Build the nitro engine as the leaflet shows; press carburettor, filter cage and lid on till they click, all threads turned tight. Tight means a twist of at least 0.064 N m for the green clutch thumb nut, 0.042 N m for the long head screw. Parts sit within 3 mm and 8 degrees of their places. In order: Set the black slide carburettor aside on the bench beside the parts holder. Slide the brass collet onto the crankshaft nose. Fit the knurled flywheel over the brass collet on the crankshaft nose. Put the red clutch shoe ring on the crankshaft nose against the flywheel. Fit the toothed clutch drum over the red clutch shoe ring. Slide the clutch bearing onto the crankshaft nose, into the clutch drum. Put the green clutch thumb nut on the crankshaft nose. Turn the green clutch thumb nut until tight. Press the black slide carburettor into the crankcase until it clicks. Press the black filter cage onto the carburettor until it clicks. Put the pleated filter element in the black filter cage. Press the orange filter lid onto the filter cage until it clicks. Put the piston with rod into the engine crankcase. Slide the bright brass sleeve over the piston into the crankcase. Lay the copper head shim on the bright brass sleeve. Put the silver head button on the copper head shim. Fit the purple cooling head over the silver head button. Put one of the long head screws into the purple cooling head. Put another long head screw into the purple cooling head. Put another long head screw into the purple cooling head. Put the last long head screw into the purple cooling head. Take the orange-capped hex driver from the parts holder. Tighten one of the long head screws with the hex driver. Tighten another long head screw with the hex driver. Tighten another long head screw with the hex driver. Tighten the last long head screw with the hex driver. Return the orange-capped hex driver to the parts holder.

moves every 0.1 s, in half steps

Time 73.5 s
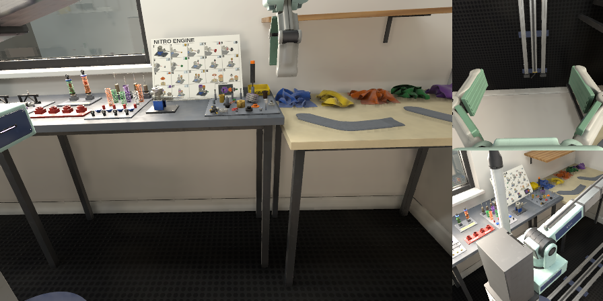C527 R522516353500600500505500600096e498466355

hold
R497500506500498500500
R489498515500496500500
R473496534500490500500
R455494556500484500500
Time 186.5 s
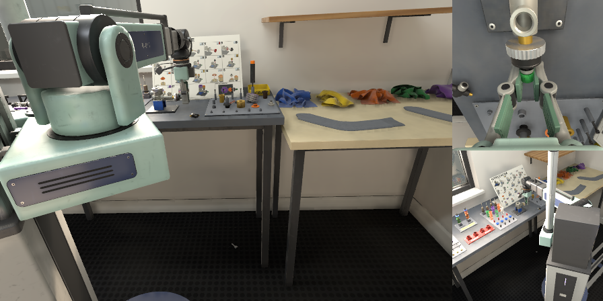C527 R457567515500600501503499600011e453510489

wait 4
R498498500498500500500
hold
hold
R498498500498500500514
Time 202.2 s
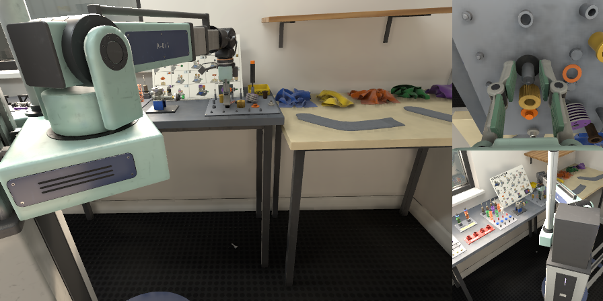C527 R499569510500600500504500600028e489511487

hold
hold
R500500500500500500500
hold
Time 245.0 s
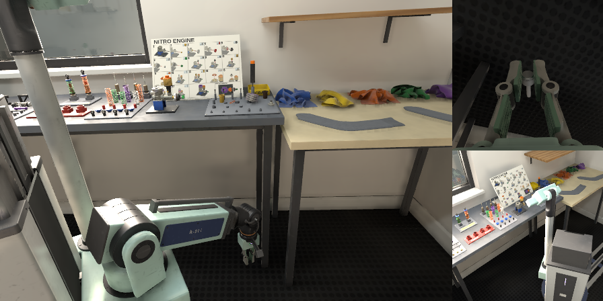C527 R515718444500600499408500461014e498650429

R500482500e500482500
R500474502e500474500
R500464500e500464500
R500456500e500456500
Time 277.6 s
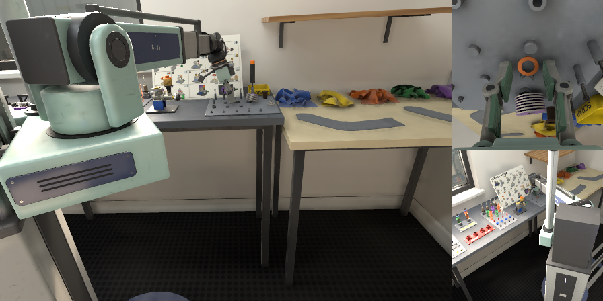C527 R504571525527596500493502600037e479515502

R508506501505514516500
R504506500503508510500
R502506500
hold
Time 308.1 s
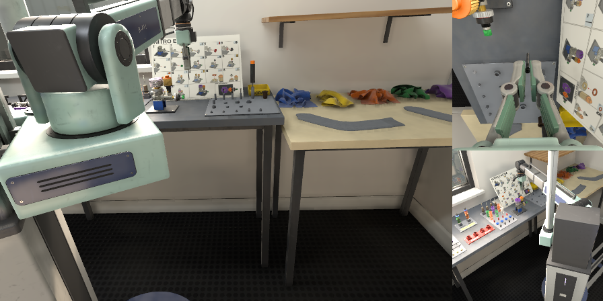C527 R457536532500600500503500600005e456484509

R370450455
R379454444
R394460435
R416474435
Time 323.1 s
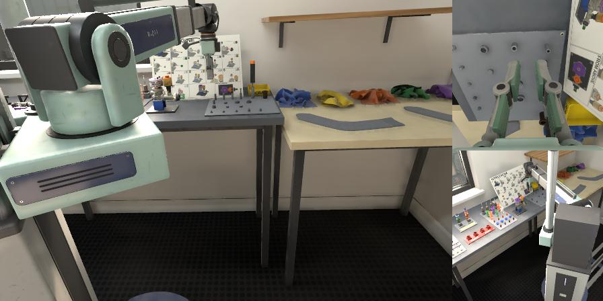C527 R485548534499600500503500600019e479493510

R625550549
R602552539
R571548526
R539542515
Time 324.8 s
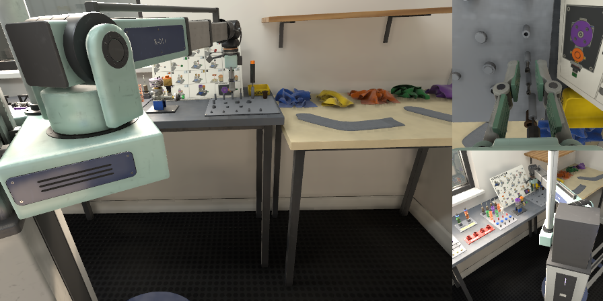C527 R505562541500600500503500600019e496505518

hold
hold
hold
hold
R500494500
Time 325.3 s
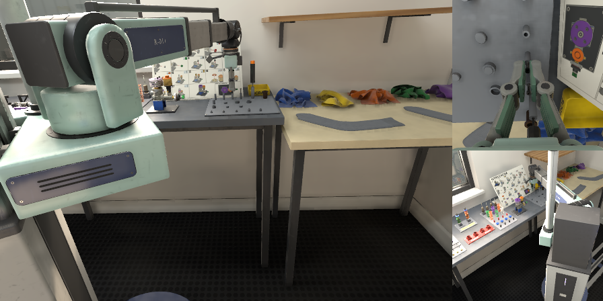C527 R505562541500600500504500600005e496505518

R500484500
R500468500
R500454500
R498442498
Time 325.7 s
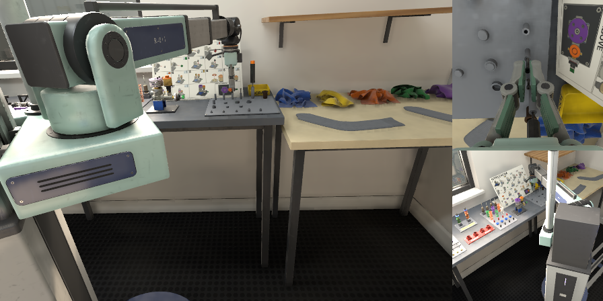C527 R505558541500600500504500600005e496502518

R496434498
R479426492
R459422486
R428420474
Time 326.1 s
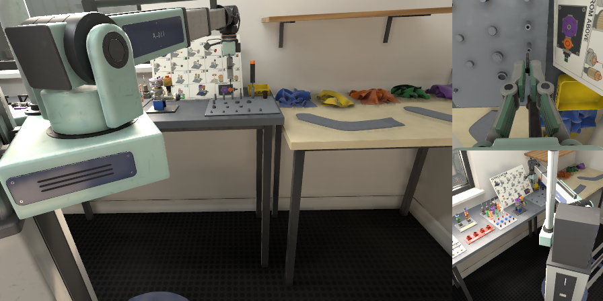C527 R503548540500600500504500600005e493493517

R401422464
R378428456
R363438452
R355446448
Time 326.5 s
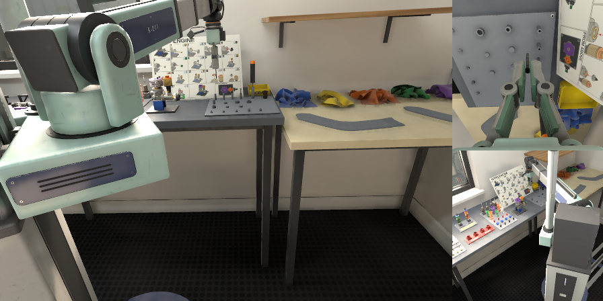C527 R486536535500600500504500600005e478483511

R351454449
R349456447
R349460447
R349462447
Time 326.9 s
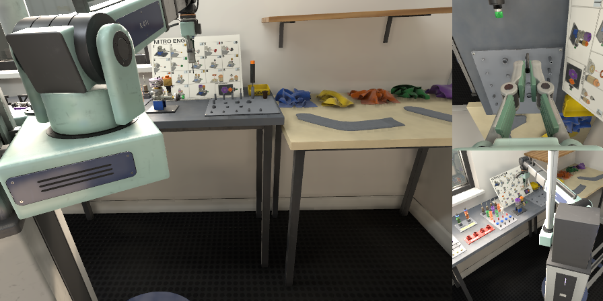C527 R463529527500600500504500600005e458477503

R349468447
R351480447
R355492448
R376508457
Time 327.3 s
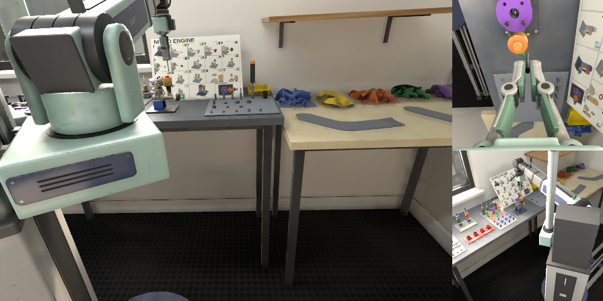C527 R442525520500600500504500600005e439475494

R401518466
R436524477
R465522487
R484516495
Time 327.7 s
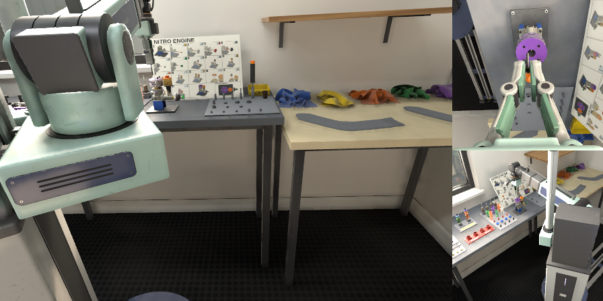C527 R427528514500600500504500600005e428477490

hold
hold
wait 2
R502502498
R501504494500498500500
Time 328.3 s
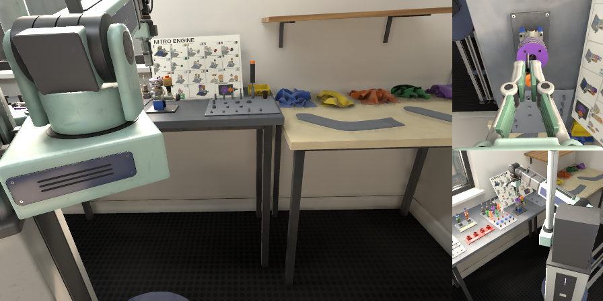C527 R426529514500600500504500600005e428478490

R501508492
R499510492
R499512494
R500514498
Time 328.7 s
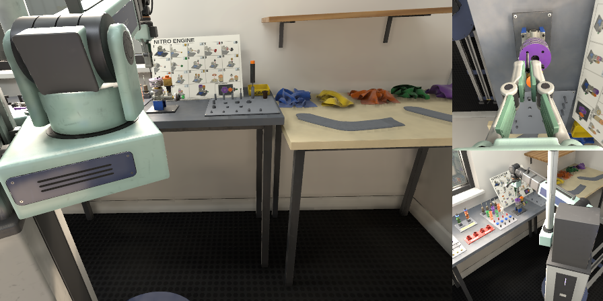C527 R426530513500600500503500600005e428479489

R500514500
R500516500
R500516500
R500516500
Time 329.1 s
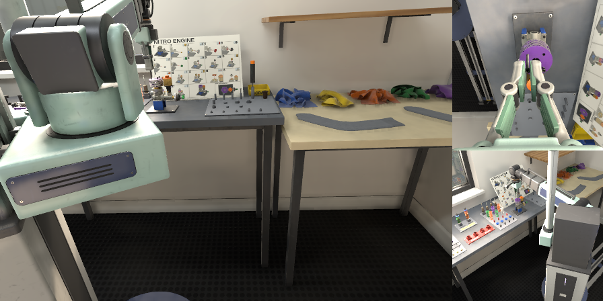C527 R426533513500600500503500600005e428481488

R500516500
R500516500
R500516500
R500514500
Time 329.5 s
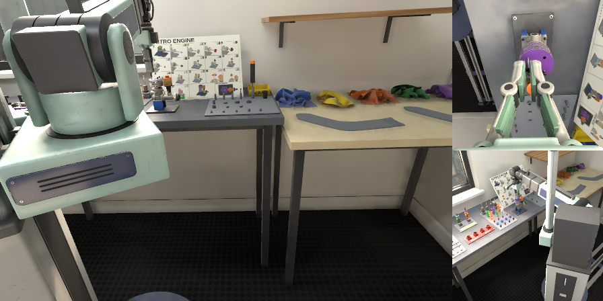C527 R426535513500600500503500600005e428483488

R500514500
R500514500
R500516500
R500516500
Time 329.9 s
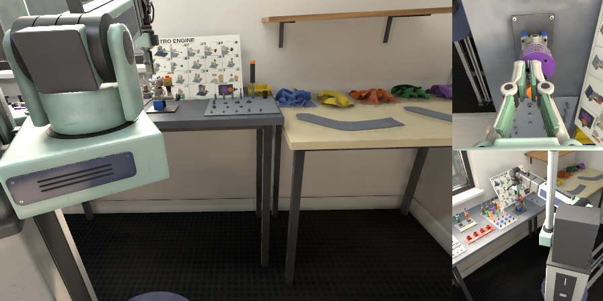C527 R426537513500600500503500600005e428485488

R500516500
R500516500
R500516500
R500516500
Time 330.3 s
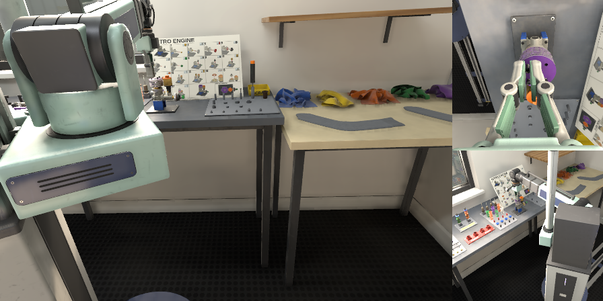C527 R426540513500600500503500600005e428487488

R500512500
R500508500
hold
R500500500
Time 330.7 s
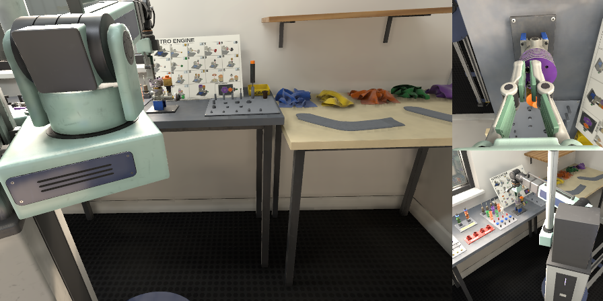C527 R426541513500600500503500600005e428488488

hold
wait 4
R500500500500500500510
R500500500500500500506
hold
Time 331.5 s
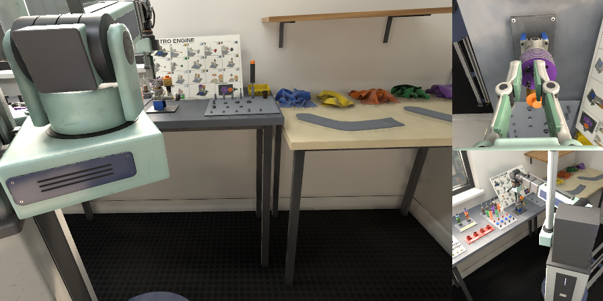C527 R426541513500600500503500600015e428488488

hold
R500496500
R502490500
R512482503
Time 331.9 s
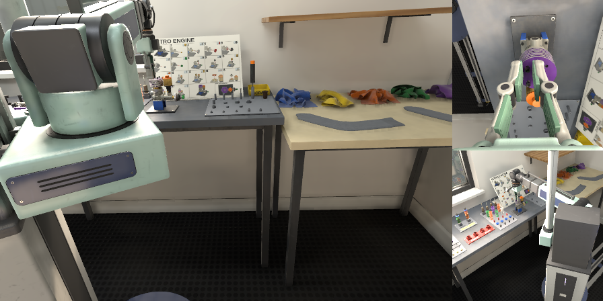C527 R426540513500600500503500600012e428488488

R531472509500500498500
R558470519500500496500
R591472528499500494500
R618482538499500492507
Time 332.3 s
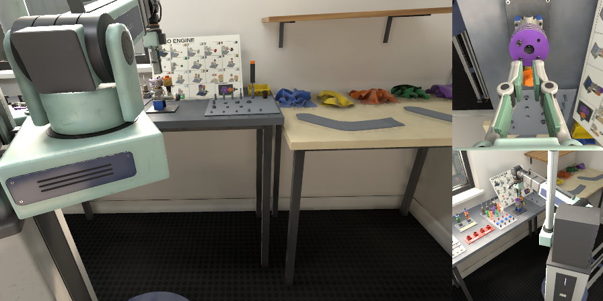C527 R435536516502600500503500600012e433484491

R636496544501500490500
R647512548501500488500
R651524547501500488500
R653532547499500488500
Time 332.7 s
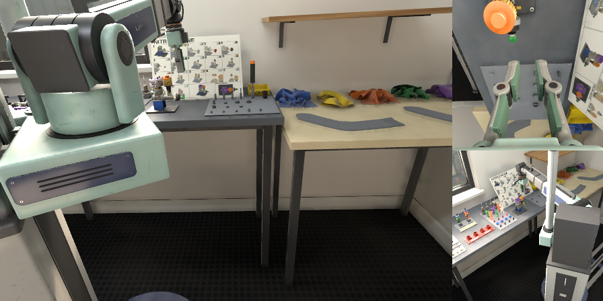C527 R458538523507600500503500600019e449485497

R653536549499500488500
R653538549499500488500
R653540549501500488500
R653540547501500488500
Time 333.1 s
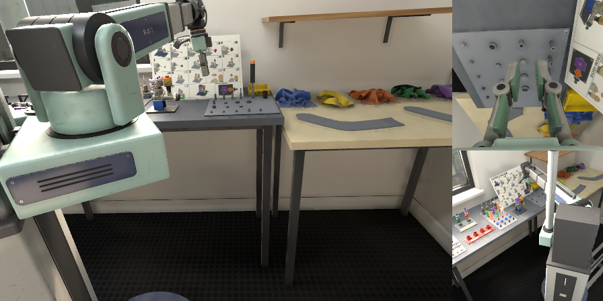C527 R481544530513599500503500600019e466490505

R651542547501500488500
R644544546499500488500
R636548544499500490500
R618552538499500490500
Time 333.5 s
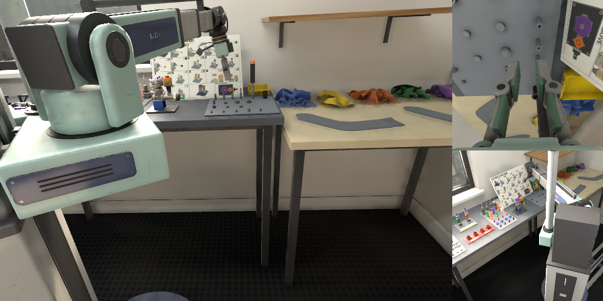C527 R503551537518598499503500600019e483495513

R595554530
R564550519
R535540511
R516528505502500498500
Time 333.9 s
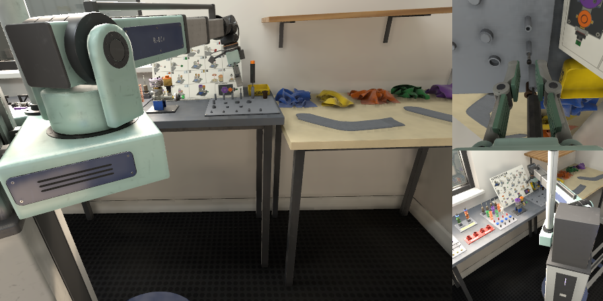C527 R513558541520598499503500600019e492502518

hold
hold
hold
hold
R500506502
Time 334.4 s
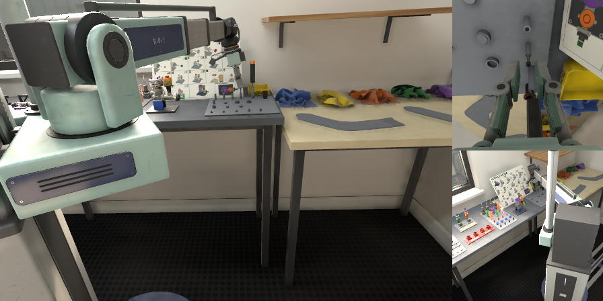C527 R514559541521598500503500600019e493504517

R500510502
R500514502
R500514500
R500510500
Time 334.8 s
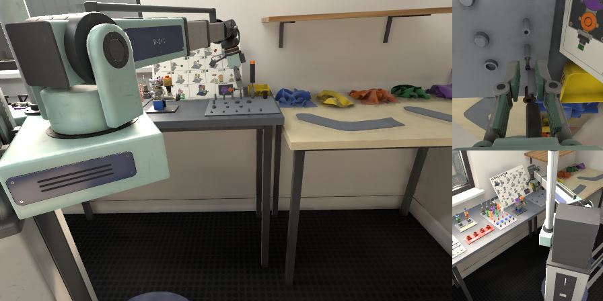C527 R514561541521598500503499600019e493506518

hold
hold
R500502500500500500481
hold
hold
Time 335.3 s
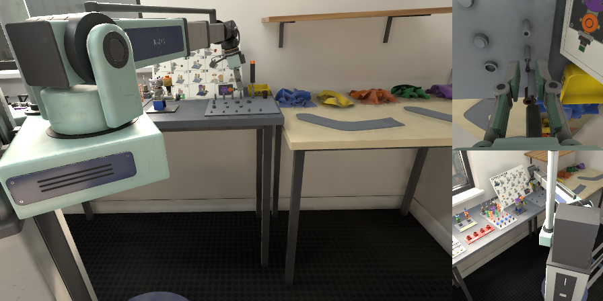C527 R514562541521598500503499600019e493506518

hold
hold
hold
hold
R500494500
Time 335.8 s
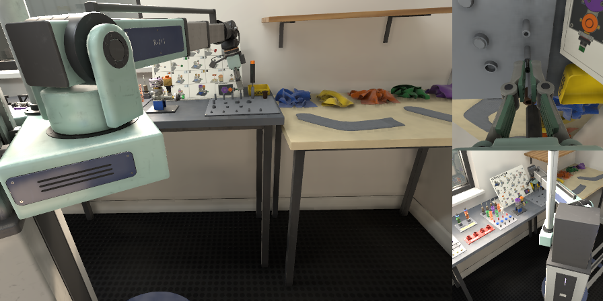C527 R514562541521598500503499600005e493506518

R500486500
R500470500
R500456500
R500444500
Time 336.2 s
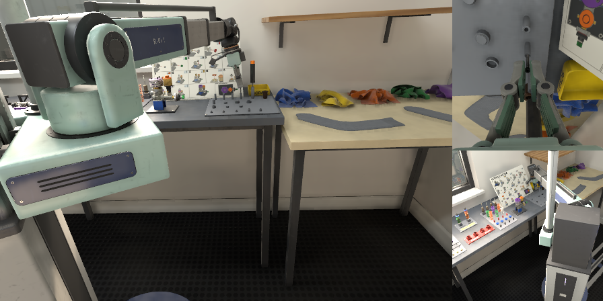C527 R514558541521598500503499600005e493503517

R496436498
R482434496
R463432491
R430436482
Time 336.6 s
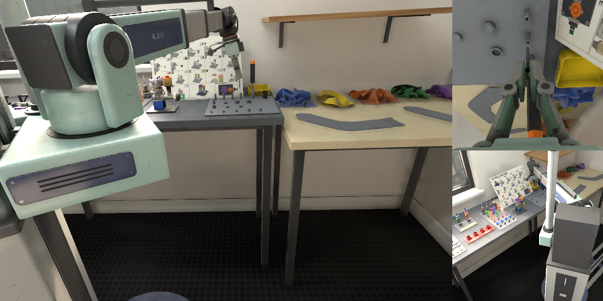C527 R512549540521598500503499600005e491495517

R403438474
R377442466
R364446464
R356450460
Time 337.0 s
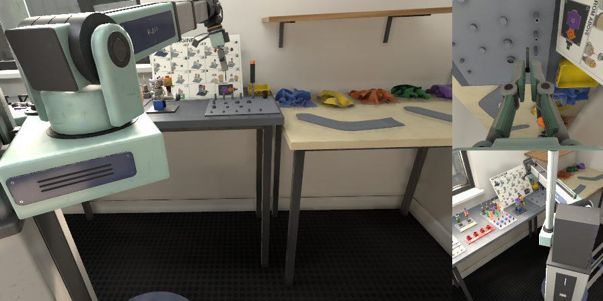C527 R495539536521598500503499600005e476487512

R354454460
R352454461
R352456461
R350456461
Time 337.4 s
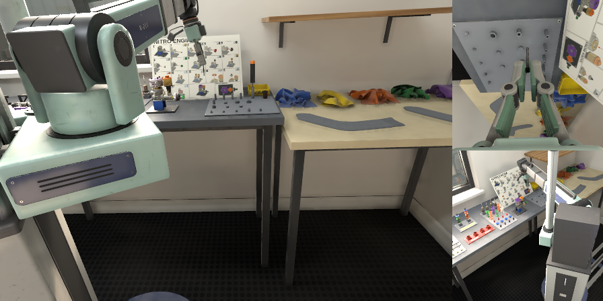C527 R473532530522598500503499600005e457481506

R350458461
R350462461
R350468461
R354482460
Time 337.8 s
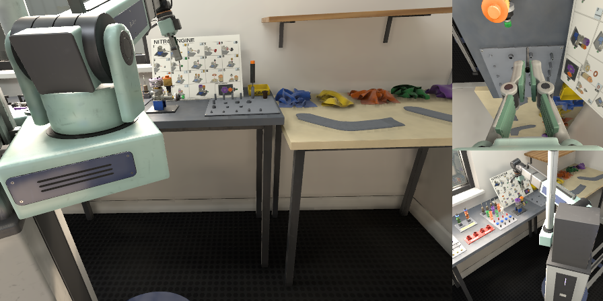C527 R450526524521598500503499600005e437476500

R360494462
R379510466
R405520474
R438524483
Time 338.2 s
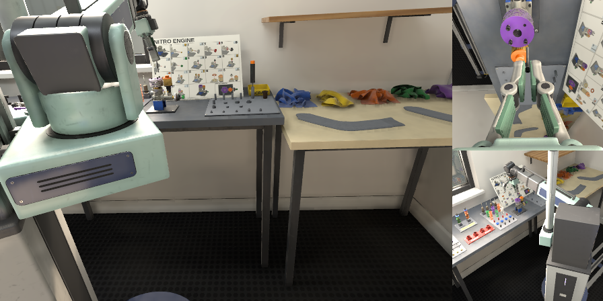C527 R430526519522598500503499600005e421476495

R467522491
hold
R494508499
hold
